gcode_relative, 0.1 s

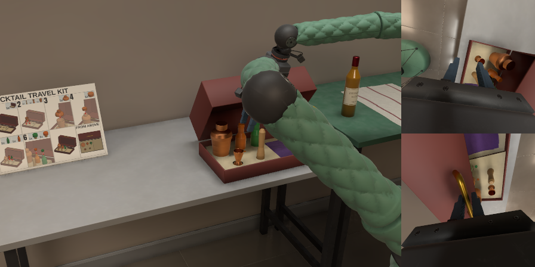R 777 -197 310, 28 1 -96, -84 48 -24, 17. L 715 47 261, 24 7 -97, 86 -48 17, 40. Base. Camera -47 1292 956, 55 -71 -45, -79 -61 0

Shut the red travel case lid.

T1 G91 G1 X-15.7 Y8.9 Z-12.6 A-1.1 B-1.1 C-0.3 S16.4
